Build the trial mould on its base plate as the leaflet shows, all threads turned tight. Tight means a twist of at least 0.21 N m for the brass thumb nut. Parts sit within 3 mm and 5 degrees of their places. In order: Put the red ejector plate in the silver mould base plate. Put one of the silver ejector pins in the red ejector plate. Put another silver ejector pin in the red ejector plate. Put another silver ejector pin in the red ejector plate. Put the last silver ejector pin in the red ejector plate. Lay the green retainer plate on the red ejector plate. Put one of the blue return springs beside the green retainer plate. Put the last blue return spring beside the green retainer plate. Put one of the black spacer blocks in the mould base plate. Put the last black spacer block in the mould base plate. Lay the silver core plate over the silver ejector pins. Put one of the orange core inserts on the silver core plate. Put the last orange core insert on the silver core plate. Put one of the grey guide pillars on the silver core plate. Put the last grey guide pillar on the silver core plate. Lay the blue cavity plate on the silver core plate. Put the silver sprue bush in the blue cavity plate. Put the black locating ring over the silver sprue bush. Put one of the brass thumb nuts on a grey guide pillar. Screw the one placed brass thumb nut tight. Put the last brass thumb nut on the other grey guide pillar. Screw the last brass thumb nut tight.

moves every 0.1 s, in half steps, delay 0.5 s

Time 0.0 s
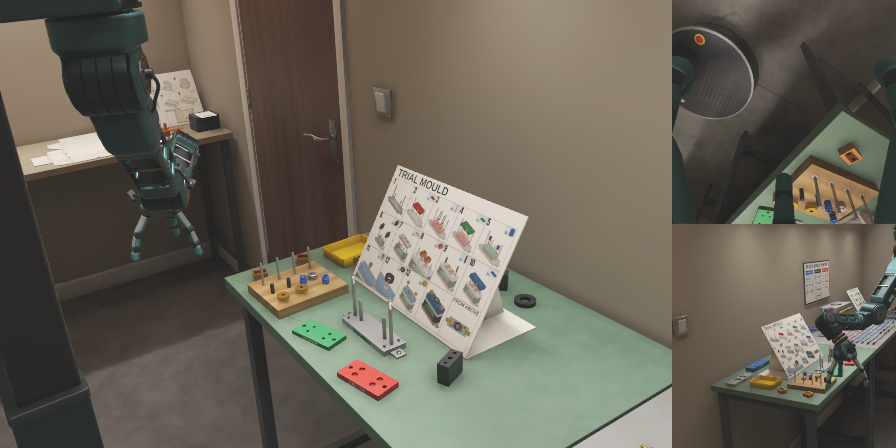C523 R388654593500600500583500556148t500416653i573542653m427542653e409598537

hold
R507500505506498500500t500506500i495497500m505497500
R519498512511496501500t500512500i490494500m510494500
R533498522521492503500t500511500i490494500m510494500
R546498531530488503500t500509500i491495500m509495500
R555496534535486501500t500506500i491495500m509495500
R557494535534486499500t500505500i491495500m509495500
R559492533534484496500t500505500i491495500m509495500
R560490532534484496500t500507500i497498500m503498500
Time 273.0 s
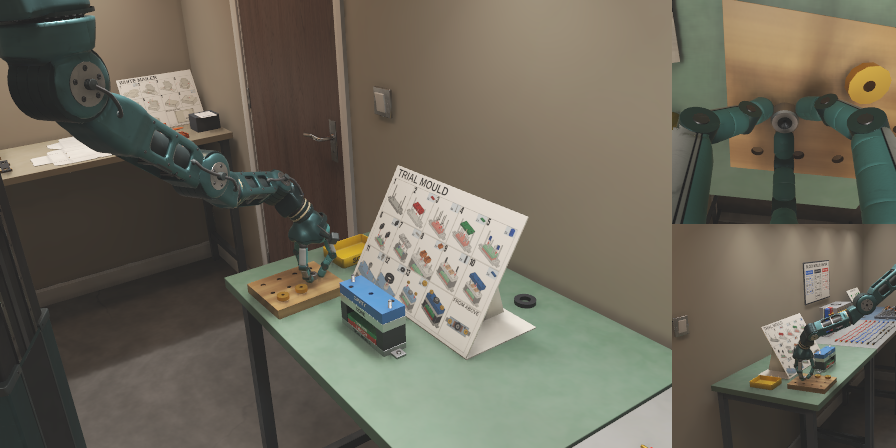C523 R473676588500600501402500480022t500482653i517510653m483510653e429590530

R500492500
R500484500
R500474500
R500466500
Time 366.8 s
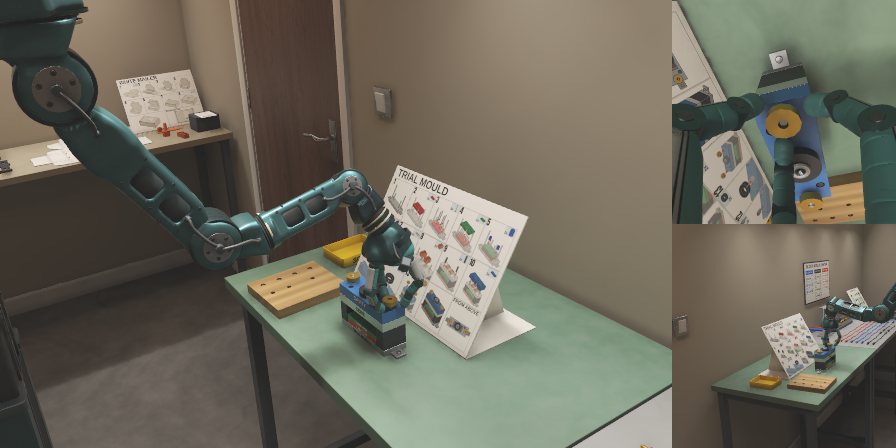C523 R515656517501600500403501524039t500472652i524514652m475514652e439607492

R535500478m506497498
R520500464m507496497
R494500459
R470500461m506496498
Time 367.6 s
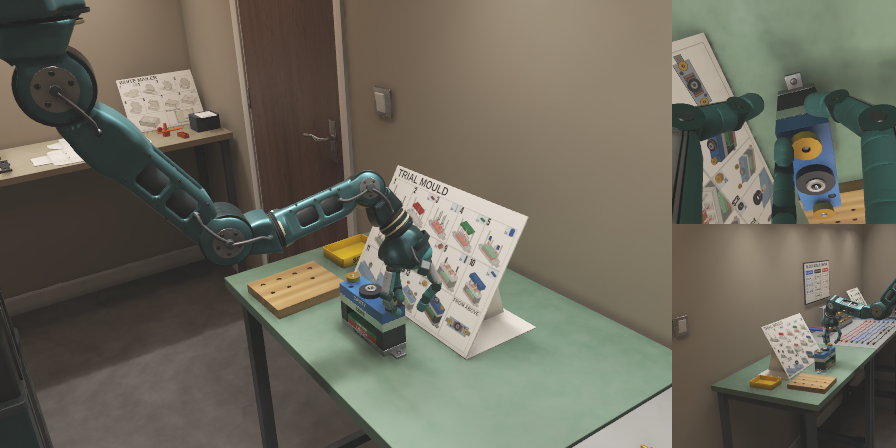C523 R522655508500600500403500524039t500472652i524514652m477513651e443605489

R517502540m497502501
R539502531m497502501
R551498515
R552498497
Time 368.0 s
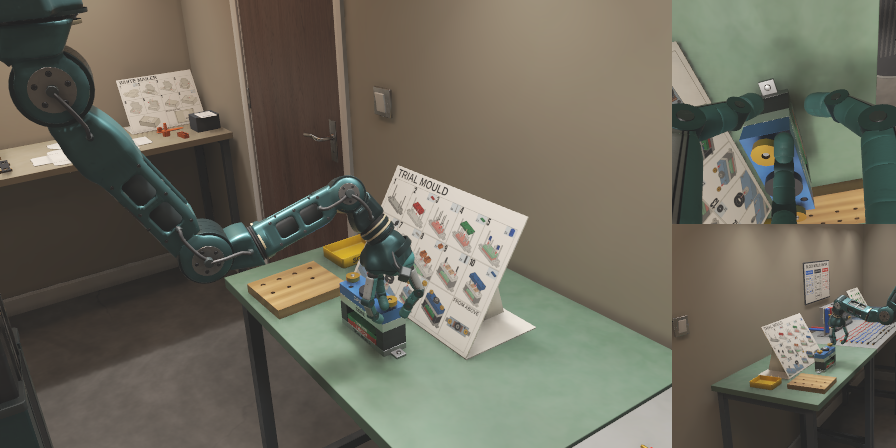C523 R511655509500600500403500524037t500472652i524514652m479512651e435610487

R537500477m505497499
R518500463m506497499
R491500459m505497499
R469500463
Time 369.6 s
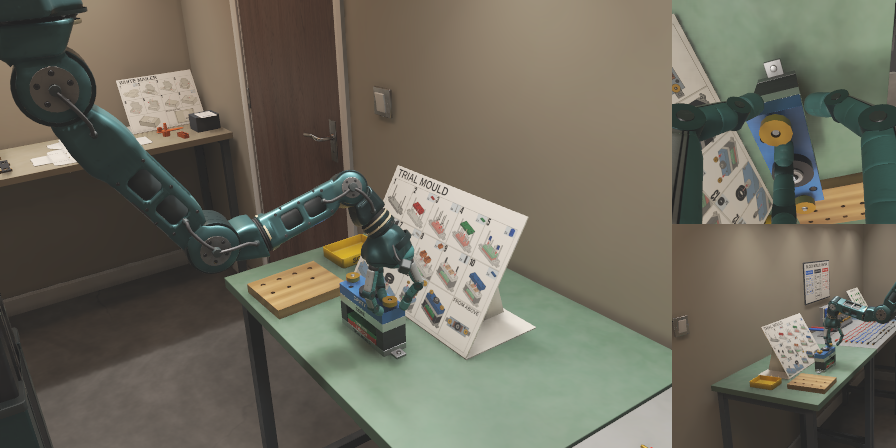C523 R517656514500600500403500523043t500472652i524514652m471517654e441606491

R447502478m502499499
R439504498
R454504523m497502502
R483500539m497502501
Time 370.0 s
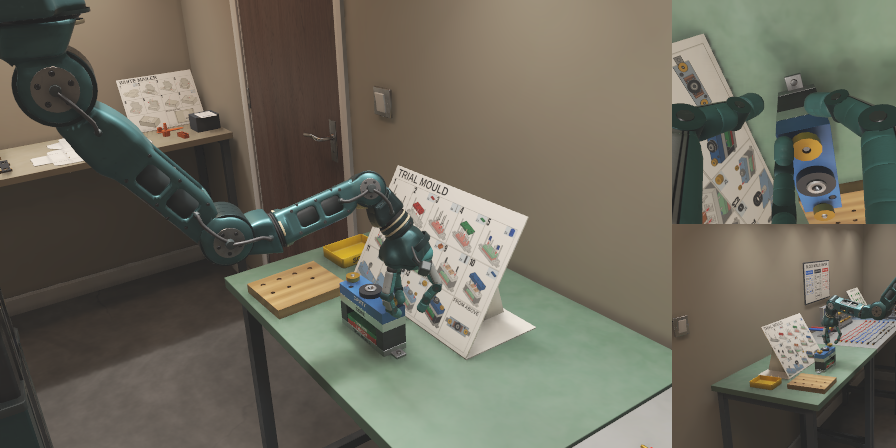C523 R523655508500600500403500524039t500472652i524514652m476514652e443605489

R517500540m497502501
R537502531
R530498517
hold
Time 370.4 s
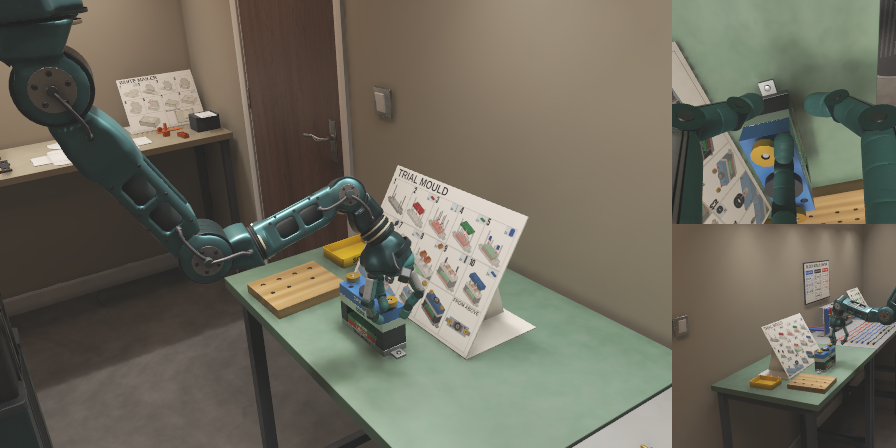C523 R511656509500600500403500524038t500472652i524514652m478513652e435610487

Rm504498499
Rm505497499
Rm506497499
R506500497
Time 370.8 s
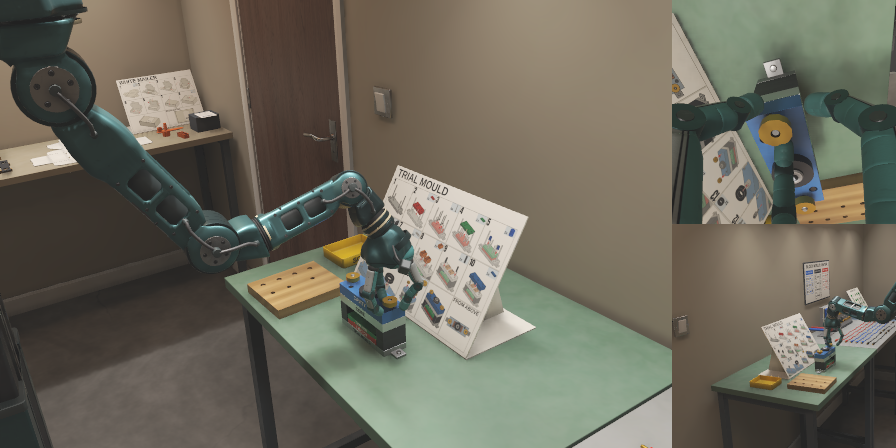C523 R516656514499600499403500524042t500472652i524514652m472516653e440607491

R522502494m507496498
R539500490m508496498
R536500476
R520502461m509495497
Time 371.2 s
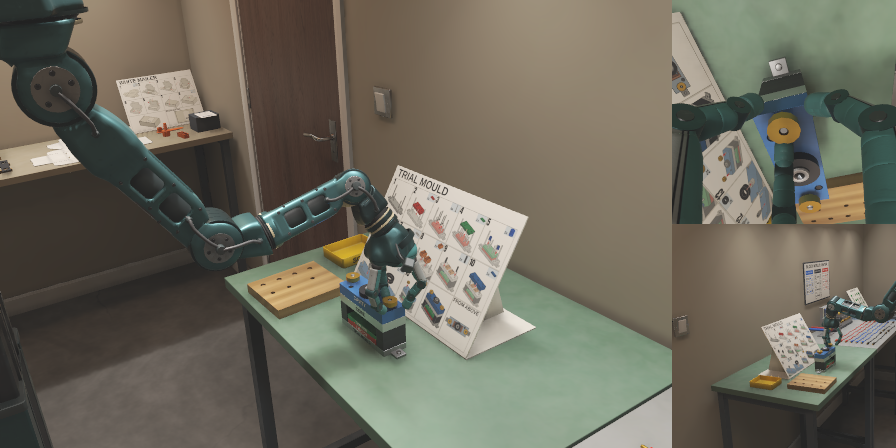C523 R516656515500600500403500524042t500472652i524514652m472516653e440607491

R493502458
R469500460
R450500478
R442502498m498501501
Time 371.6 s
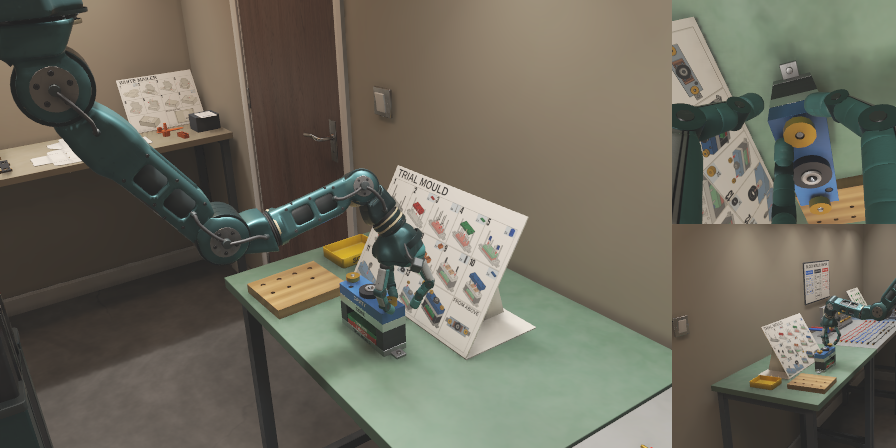C523 R522656513500600500403500524040t500472652i524514652m475514653e444604491

R457500523m496503502
R483500539m495503502
R516502539m495503501
R541502530
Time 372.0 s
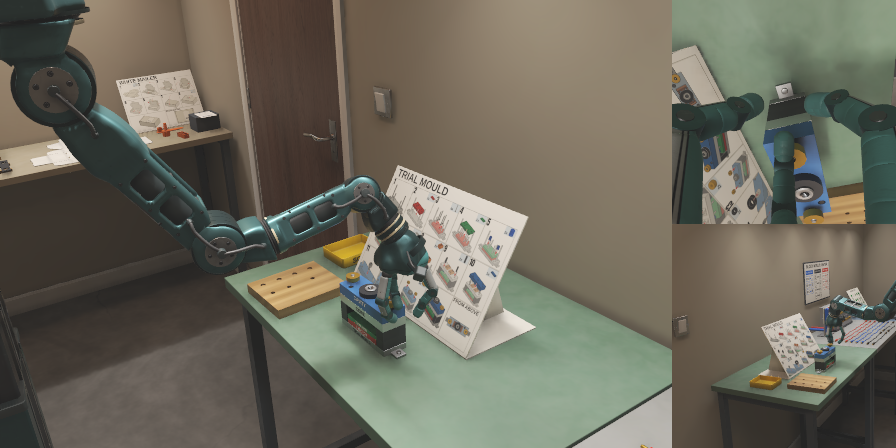C523 R517656505500600500403500524034t500472652i524514652m482510650e439608487

R551498515
R551500498
R539502479m505497499
R521500462m506496499
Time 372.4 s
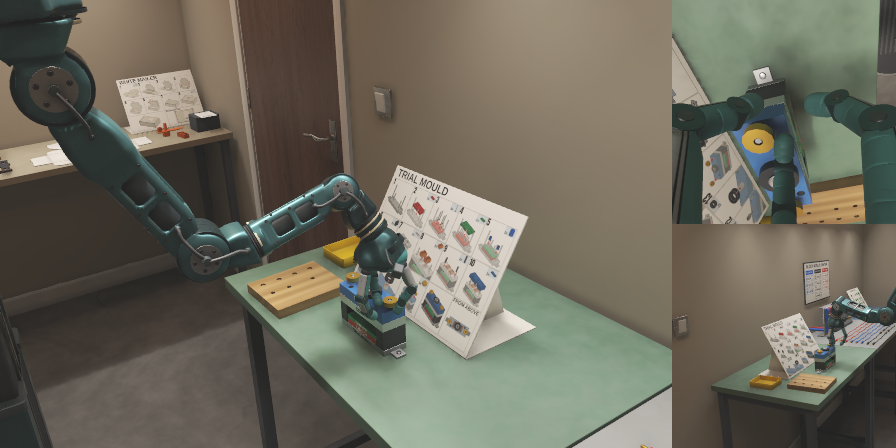C523 R512656512499600499403500524038t500472652i524514652m477513652e436609489

R493498458m505497499
R467498462m505497499
R445502477
R438504497
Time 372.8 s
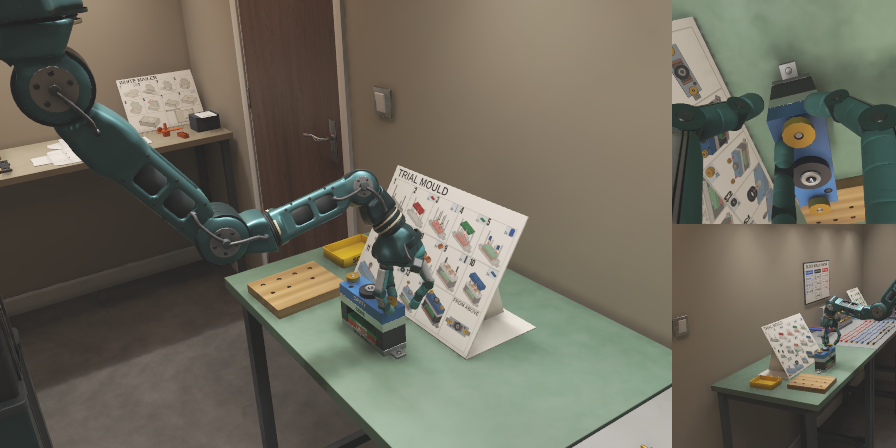C523 R522656513500600500403500524042t500472652i524514652m473516653e444604491

R454504523m497502501
R484502540m497502501
R516502539m497502501
R538502530
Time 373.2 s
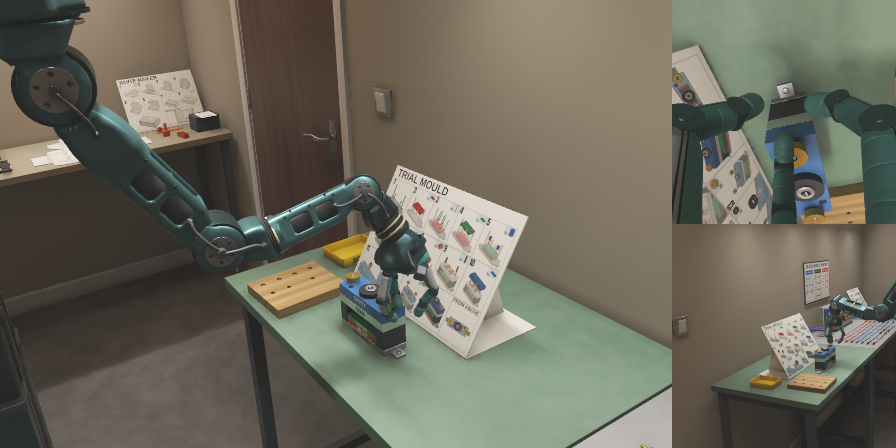C523 R518655505500600500403500525036t500472652i524514652m481511651e439608487

R551498515
R551498498
R537500477m505497498
R518500463m506497498
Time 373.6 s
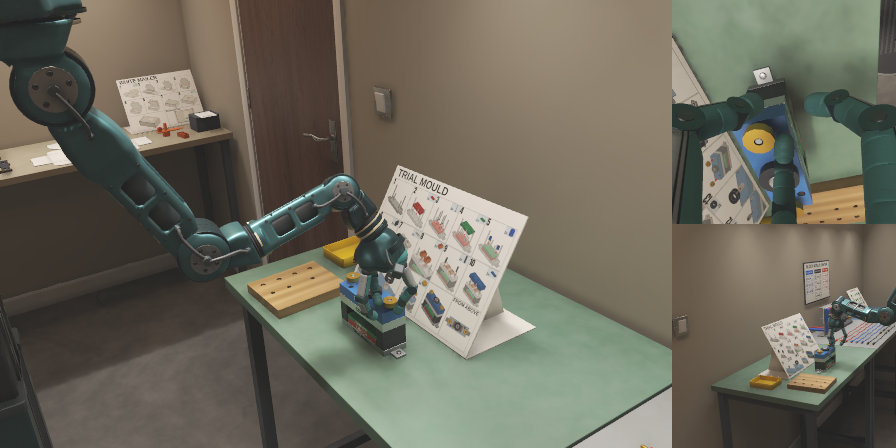C523 R512656512500600499403500524039t500472652i524514652m476514652e436609489

R493500458m505497498
R469500460m506496498
R447502475
R438502497
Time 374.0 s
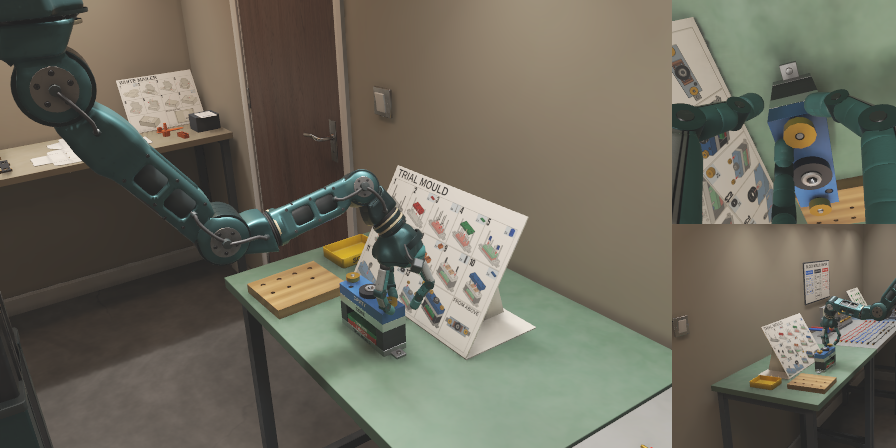C523 R522656513500600500403500524042t500472652i524514652m473516653e444604491

R453504522
R482502540m497502501
R514502541m497502501
R539502531
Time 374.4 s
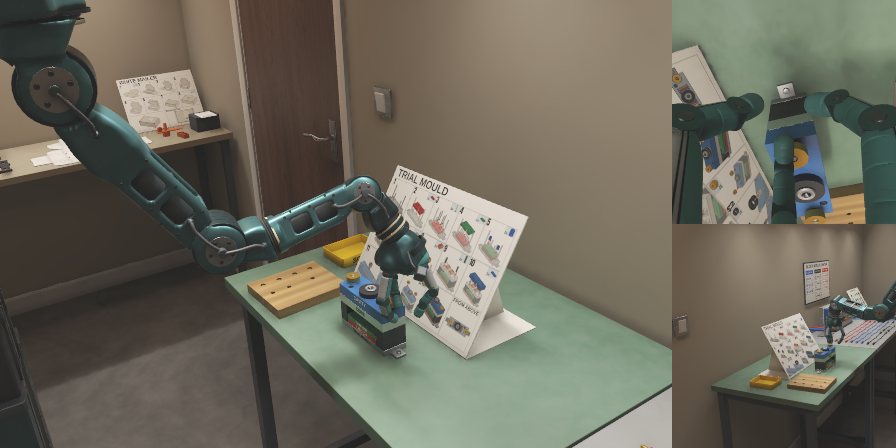C523 R516656505500600500403500524036t500472652i524514652m480511650e439608487

R551498515m498501501
R552500497
R539502476
R518502463m506497499
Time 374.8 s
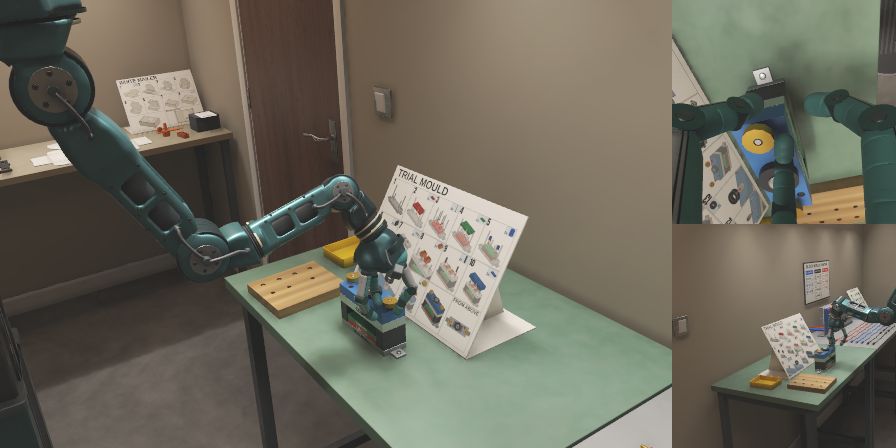C523 R513656513499600499403500524040t500472652i524514652m475514652e436609489

R491498459m505497499
R469498460
R447502475m505497498
R438504497
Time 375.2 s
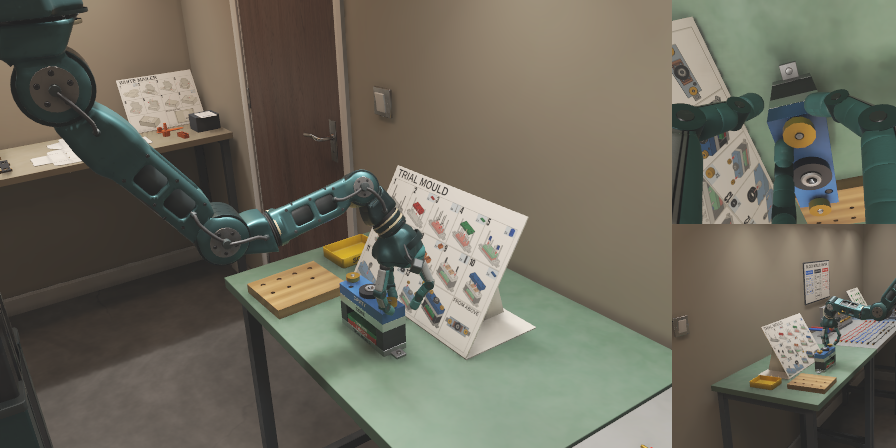C523 R522656513500600500403500524042t500472652i524514652m473516653e444604491

R453504522m497502501
R482502540m496502501
R514502541m497502501
R535502530
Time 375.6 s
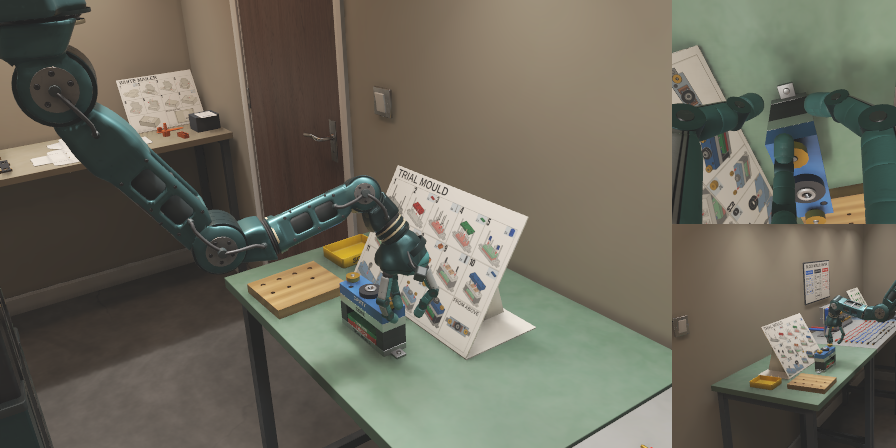C523 R518656506500600500403500525036t500472652i524514652m481511651e439608487

R532498516m498501501
Rm502499500
hold
Rm505497499
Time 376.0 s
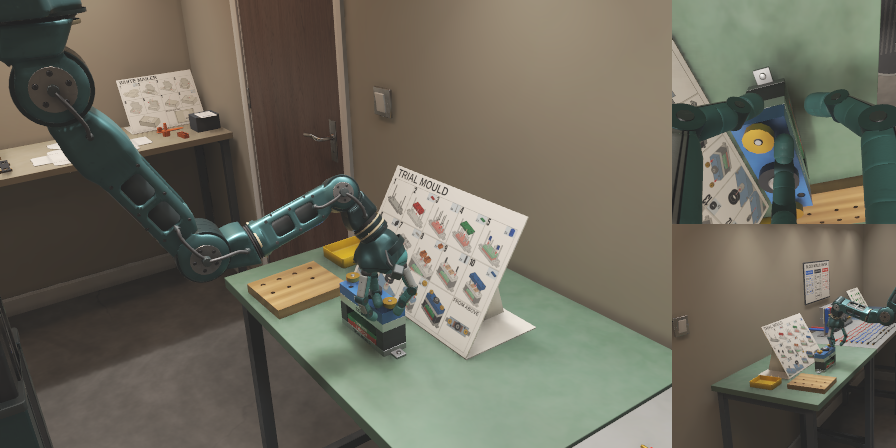C523 R513657513499600499403500524040t500472652i524514652m475514652e436609489

hold
R506500497m506496498
R521500495m507496498
R538500492
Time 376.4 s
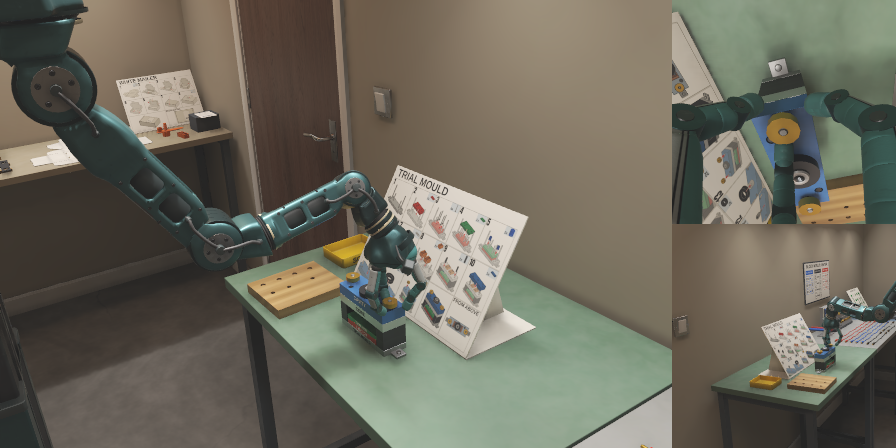C523 R516656514500600500403500524042t500472652i524514652m472516653e440607491

R536500476m508495497
R520500461
R493500455m506496498
R469500460
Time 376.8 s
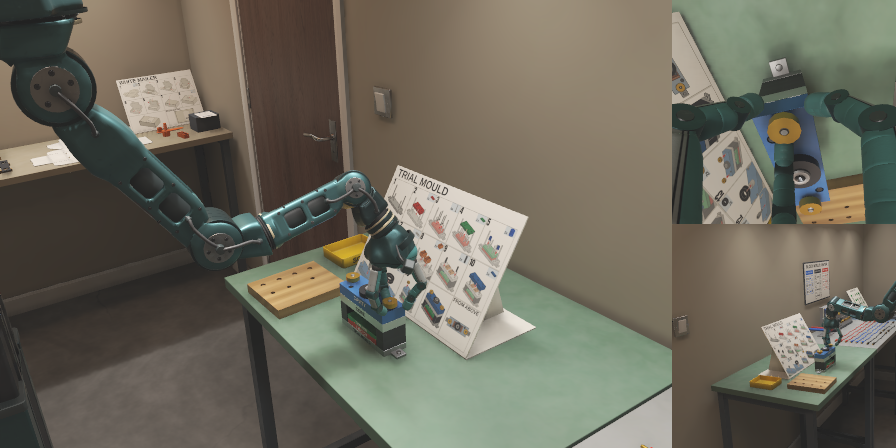C523 R517656515500600500403500524042t500472652i524514652m472516653e441606491

R448502476m501499500
R440502497m498501501
R458502521m497502501
R483502539m496503501
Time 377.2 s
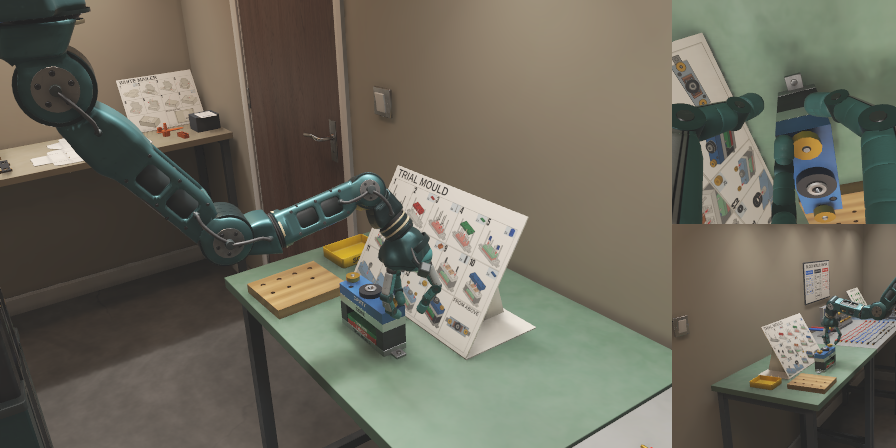C523 R522656509500600500403500524037t500472652i524514652m479512651e443605489

R516502539m496502501
R535500530m497502501
R530498517m498501501
hold
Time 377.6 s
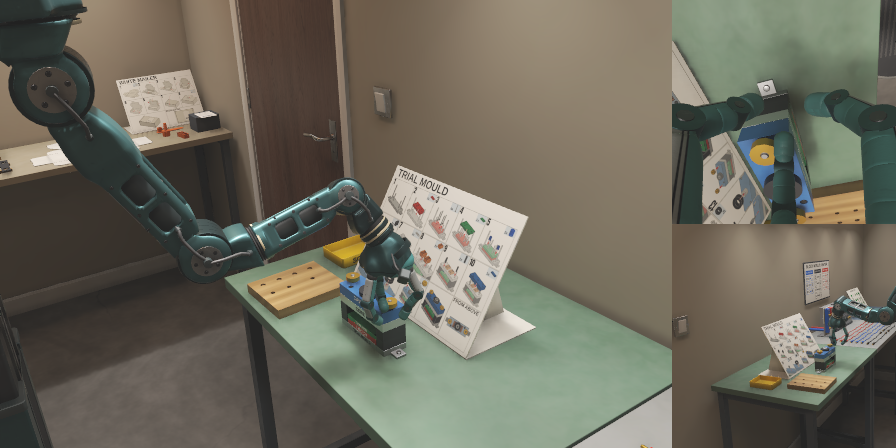C523 R511656509500600500403500524036t500472652i524514652m480512651e435610487

hold
Rm504498499
hold
R507500496m505497499
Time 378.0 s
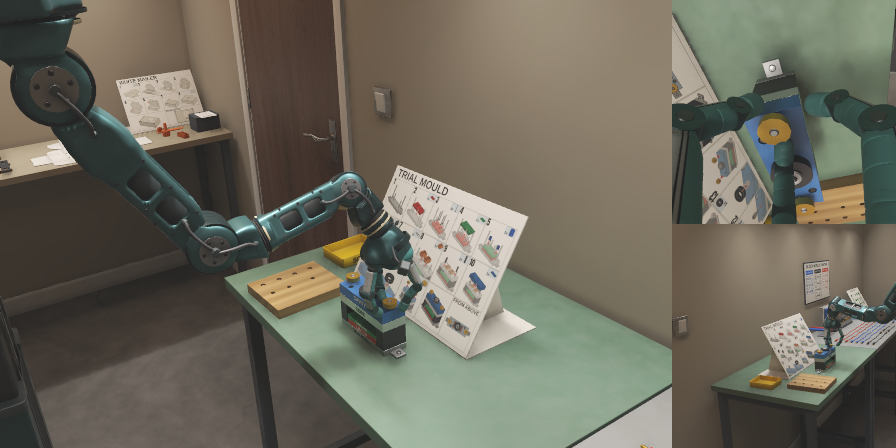C523 R516656515500600499403500524042t500472652i524514652m473516653e439607491

R524500495m506497498
R537500499m507496498
R517500511
R482500522m507496498
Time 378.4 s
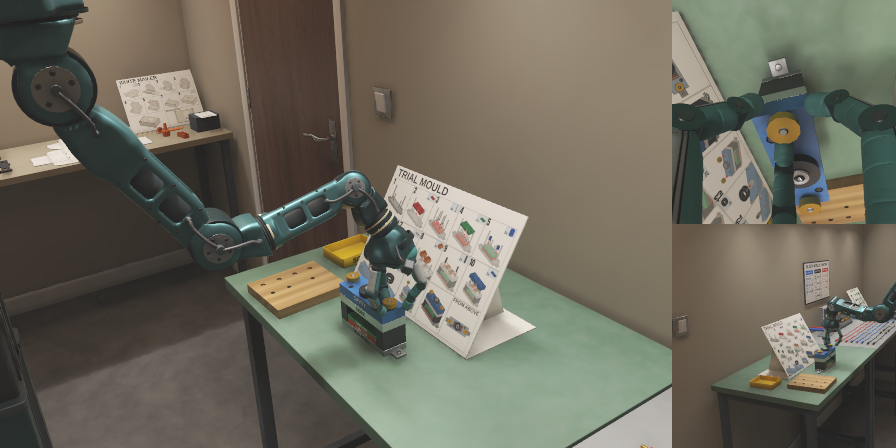C523 R516656515500600500403500524042t500472652i524514652m472516653e440607491

R459500514m501500500
R457498493m497501501
R466500472
R484500461
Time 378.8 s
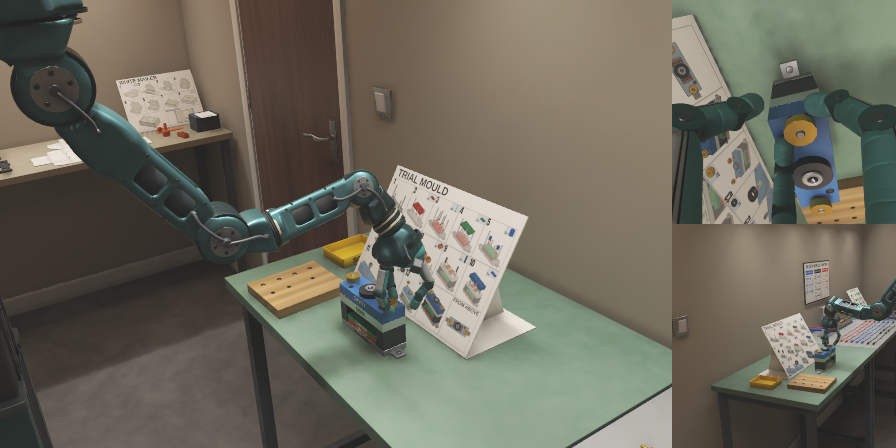C523 R520657516500600500403500524038t500472652i524514652m477513652e443604493

R512502481
R533502509
R529500516
R517500508
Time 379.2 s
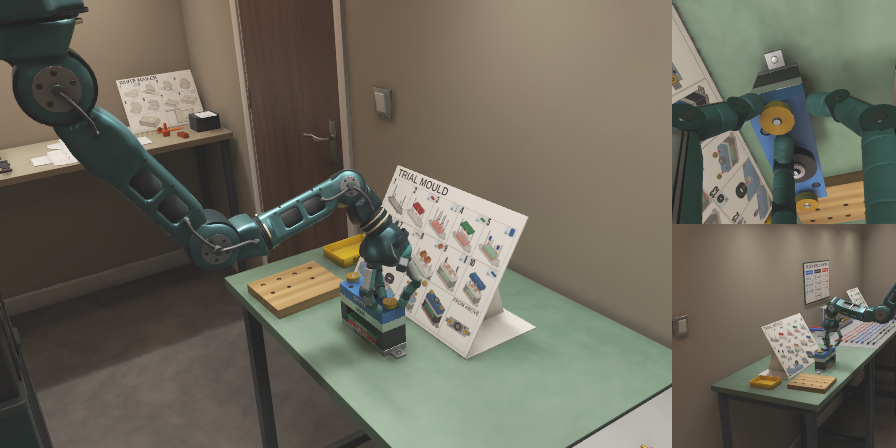C523 R512656515500600500403500524039t500472652i525514652m477513652e437609491

hold
Rm505497498
hold
Rm506496498
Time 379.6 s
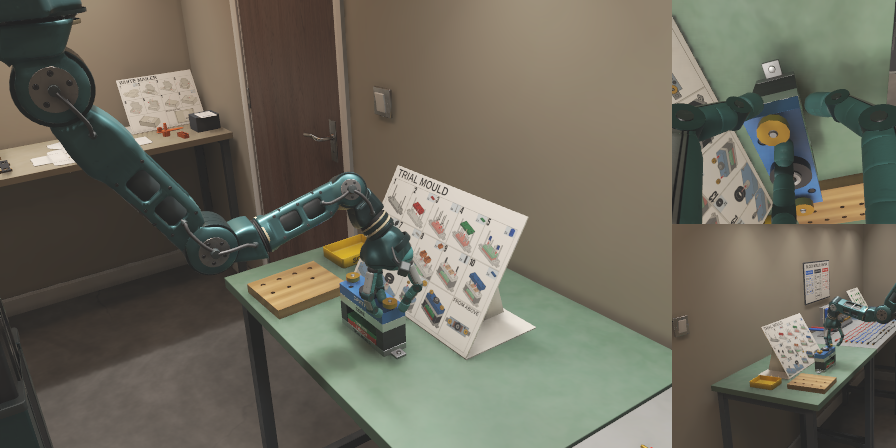C523 R515656514500600500403500524043t500472652i525514652m472516653e439607491

R501500501500500500500m507496498
R500500508t500501500i498499500m504498498
R499498513t500504499i494496498m509495497
R498498514500496500500t500512496i484491493m516491493
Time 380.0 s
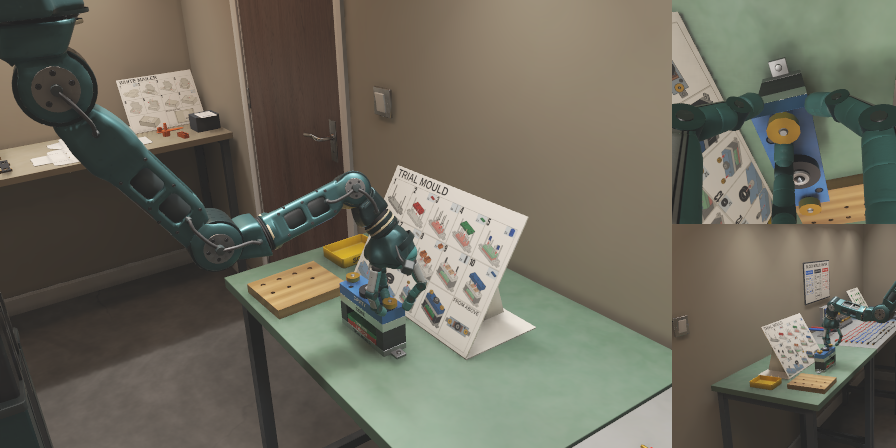C523 R516657514500600500403500524043t500472652i525514652m472516653e440607491

R496500510500478500500t500519492i477487487m524486488
R497500503500456500500t500514494i482490490m519489490
R501498501501446499500t500492503i507504503m494503503
R501498501501448499500t500495502i503502502m498501502
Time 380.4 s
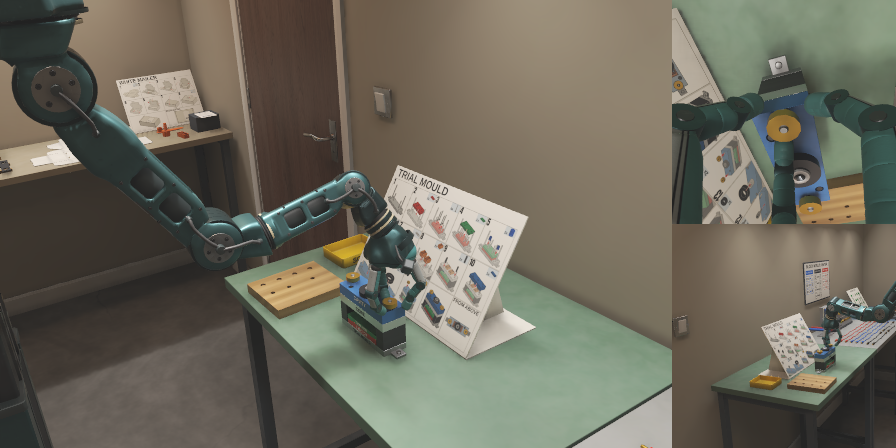C523 R516656516500600500403500523034t500475651i521512651m477513651e440607492

R500498500500470500500t500503500i494496498m507496498
R499502499t500513495i484490492m516491492
R500502500501502501500t500517492i479488488m521488488
R500500500501512501500t500514493
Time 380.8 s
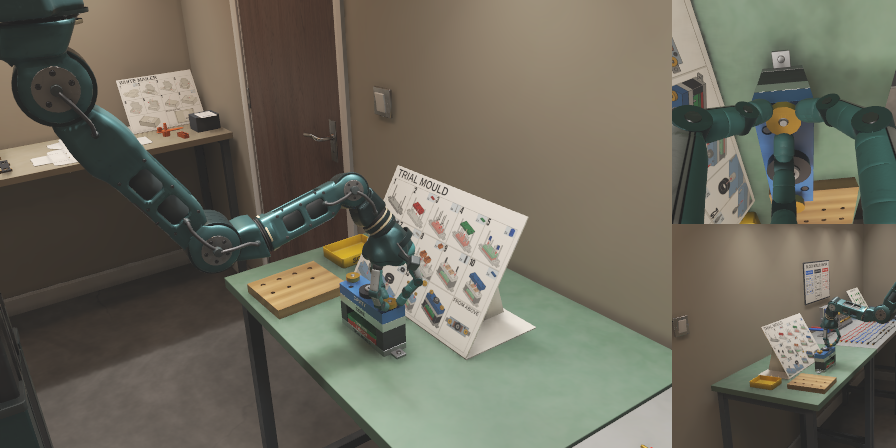C523 R515657517500600500400500497025t500480650i518510650m482511650e438608490

R499500501500546500500
R499500501500582500500
R500500503500600500500t500514493i480489488m521488487
R500500503497604500500t500516492i478488487m523487486
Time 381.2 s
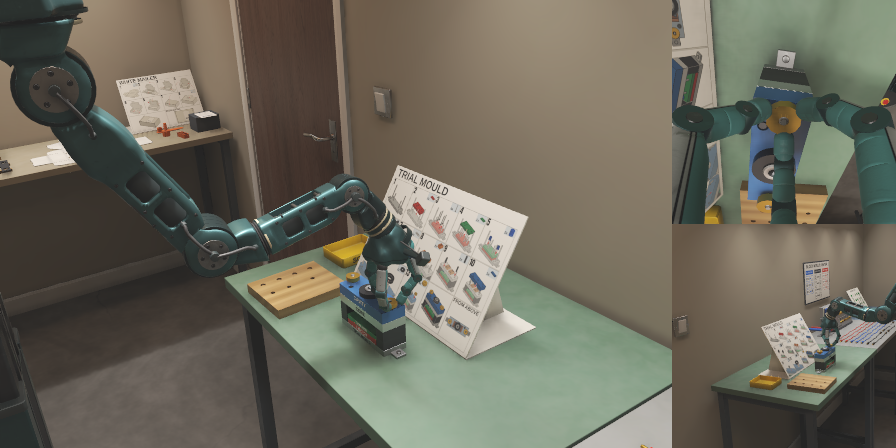C523 R515657517500600500401500484023t500480650i517510650m483510650e438608489

R500500503497604500500
R500500503499604499500
R501500501499604499500
R501498501499602501500
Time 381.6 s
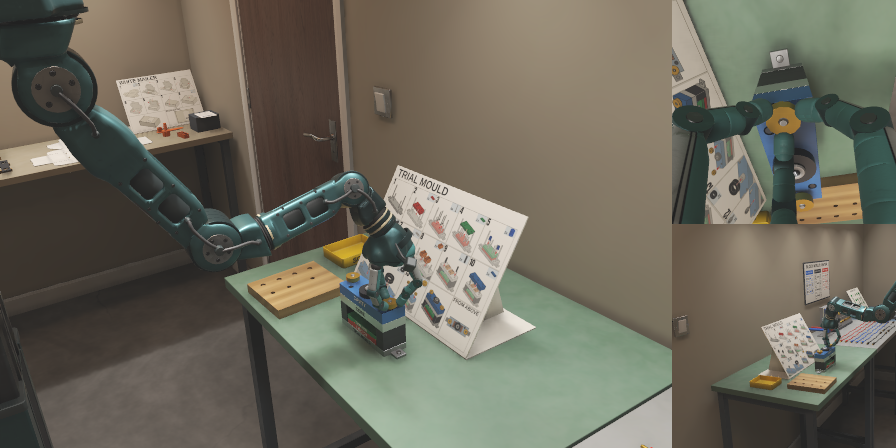C523 R515657517499600501406499534023t500481650i517510650m483510650e440606493

R501498501499588501500
R501500501499574501500
R501498501500566500500t500513494i482490490m519490489
R503498500500542500500t500505498i493496497m507496497
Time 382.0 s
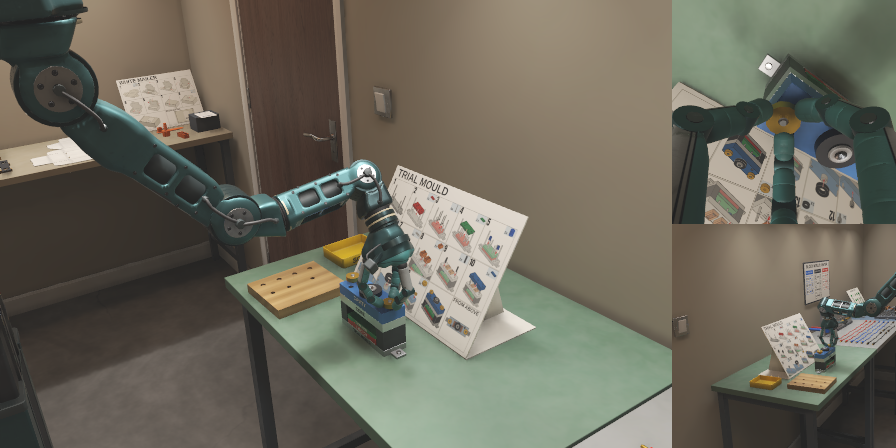C523 R515657517500600500456500590023t500481650i517510650m483510650e450596501

Rt500499500i501500500m499500500
R500498500500498500500t500499500
R500498500500490500500t500499500i500500499m499501500
R500500500501466501500
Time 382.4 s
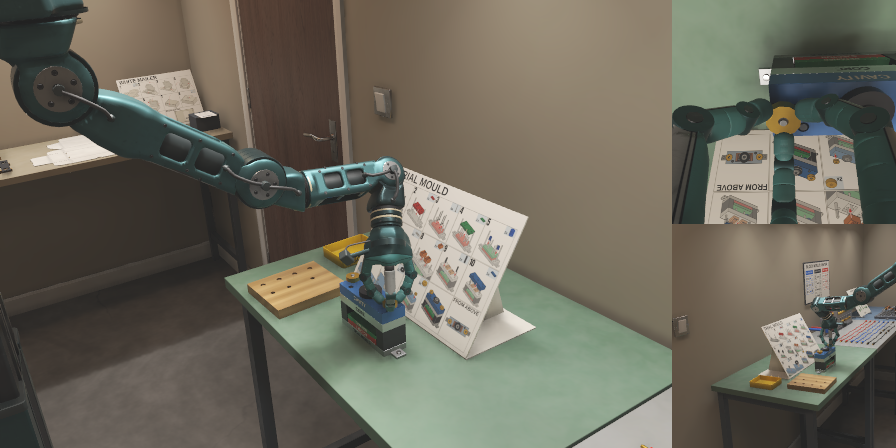C523 R515657517500600500513500599023t500480650i517510650m483510650e461582505

R500500500501440501500
R500500500500422500500t500501499
R500500500500408500500
R499502499500400500500t500501499i499500500
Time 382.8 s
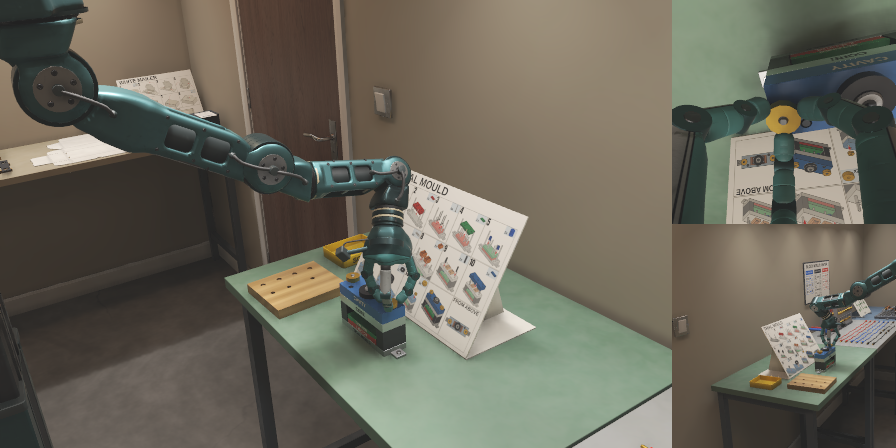C523 R515656517500600500516500599027t500478651i519511651m481511651e462580505

R499502499501398499500
R500500500501398499500
R500500500500398500500
R500500500500398500500t500502500
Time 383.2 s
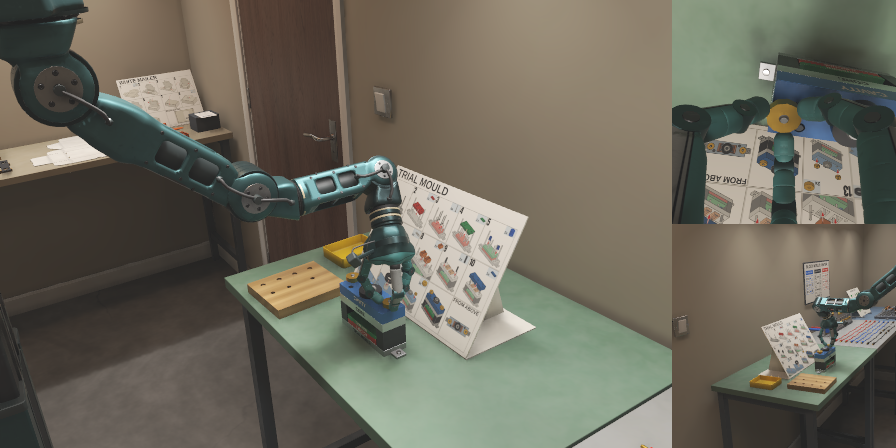C523 R515656517499600500453500588027t500478650i519511650m481511651e452594502

R501500499501398499500
R501500499501414499500
R500500500500452500500
hold
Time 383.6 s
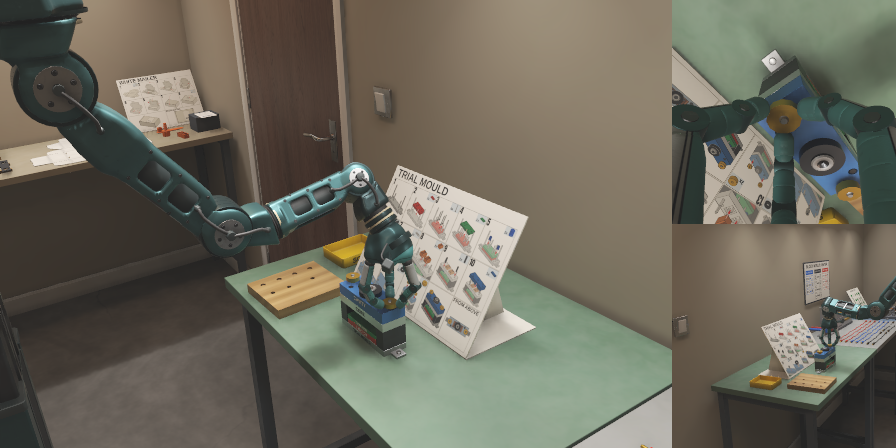C523 R515656518499600500405499531027t500478650i519511650m481511651e441605494

hold
hold
Rt500500499m501499499
R499502499
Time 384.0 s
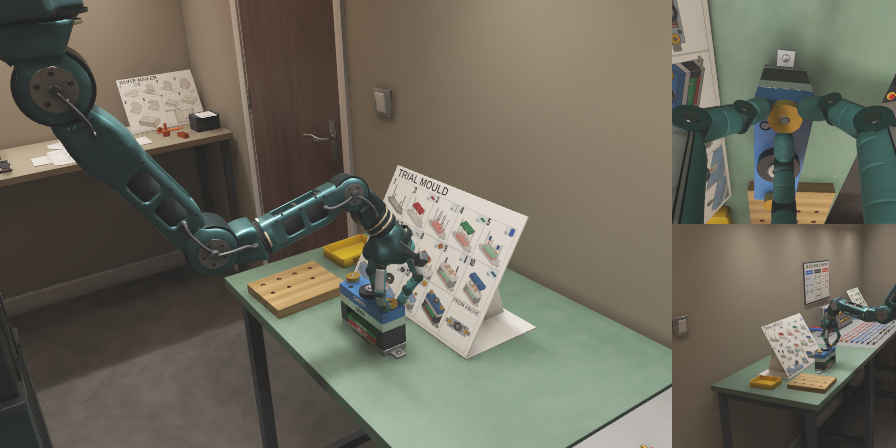C523 R515656517500600500402500482027t500479650i519511650m481511651e438608489

R497502497i498499500
hold
hold
R500502500t500496502i502501501m497502502
R501502501501500499500t500502500i495497498m505497499
